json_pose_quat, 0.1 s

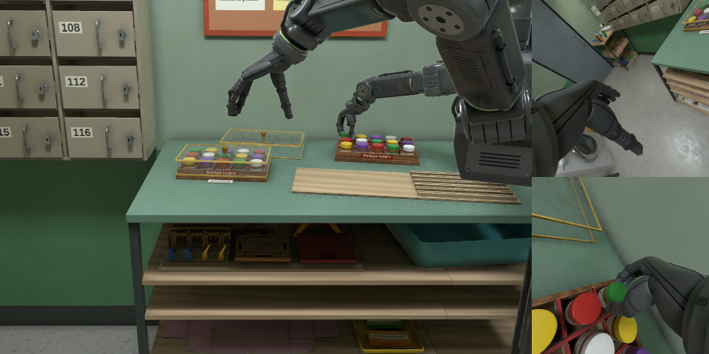R 488 -722 59, 0 0 -100, 75 -67 0, 31, tips 13 15 104, 20 59 105, 5 59 106, -9 35 47, -18 35 43. L 463 235 349, 0 0 -100, -100 0 0, 81, tips 13 10 103, 18 -89 104, 3 -90 105, -11 -90 102, -24 -88 86. Base. Camera 133 1172 581, 31 -89 -34, -94 -33 1
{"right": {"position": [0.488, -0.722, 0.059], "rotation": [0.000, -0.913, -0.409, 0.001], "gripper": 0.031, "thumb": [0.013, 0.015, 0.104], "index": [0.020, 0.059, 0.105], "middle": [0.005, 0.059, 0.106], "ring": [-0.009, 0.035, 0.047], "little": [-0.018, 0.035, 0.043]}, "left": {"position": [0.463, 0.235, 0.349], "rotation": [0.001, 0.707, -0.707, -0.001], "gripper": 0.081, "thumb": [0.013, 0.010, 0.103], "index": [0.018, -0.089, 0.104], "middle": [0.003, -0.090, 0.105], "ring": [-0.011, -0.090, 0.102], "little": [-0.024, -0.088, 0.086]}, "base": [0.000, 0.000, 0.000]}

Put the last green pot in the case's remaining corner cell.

{"right": {"position": [0.487, -0.721, 0.051], "rotation": [-0.001, -0.913, -0.409, 0.002], "gripper": 0.018, "thumb": [0.013, 0.016, 0.104], "index": [0.020, 0.058, 0.105]}, "left": {"position": [0.462, 0.235, 0.349]}}
